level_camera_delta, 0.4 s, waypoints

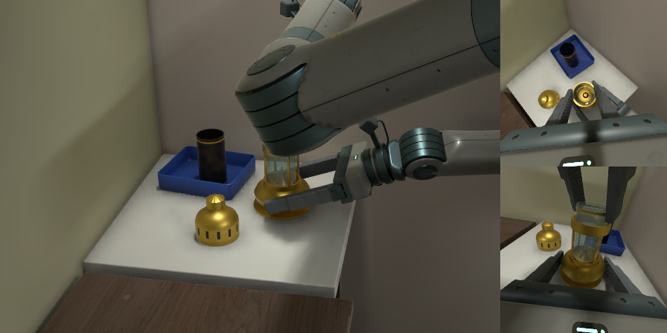R 24 646 1176, -92 35 21, 22 0 98, 99. L 31 529 1174, -30 89 34, 76 0 66, 51. Base. Camera 675, -2 45 89, 100 4 0

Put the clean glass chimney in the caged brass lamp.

R499500500500500500490 L500501500500498500549 B500500500
